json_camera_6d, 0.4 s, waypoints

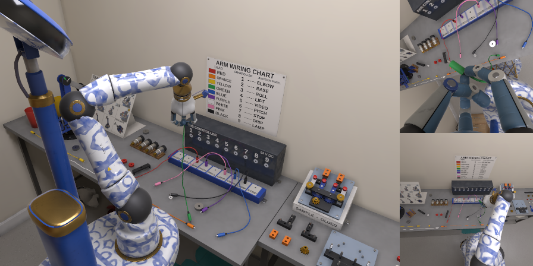R -59 -38 1204, 0 59 81, -1 81 -59, 14, tips 0 28 101, 8 0 143, -9 1 143. Base. Camera 1841, 1 -85 -53
{"arm": {"position": [-0.059, -0.038, 1.204], "rotation": [1.000, 0.010, -0.008, -0.012, 0.807, -0.590], "gripper": 0.014, "thumb": [0.000, 0.028, 0.101], "index": [0.008, 0.000, 0.143], "middle": [-0.009, 0.001, 0.143]}, "base": [0.000, 0.000, 0.000]}

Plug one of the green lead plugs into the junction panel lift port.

{"arm": {"position": [-0.059, -0.035, 1.229], "rotation": [1.000, 0.000, -0.004, -0.002, 0.808, -0.589], "gripper": 0.000, "thumb": [0.000, 0.028, 0.100], "index": [-0.004, -0.001, 0.137], "middle": [0.004, -0.001, 0.137]}, "base": [0.000, 0.000, 0.000]}
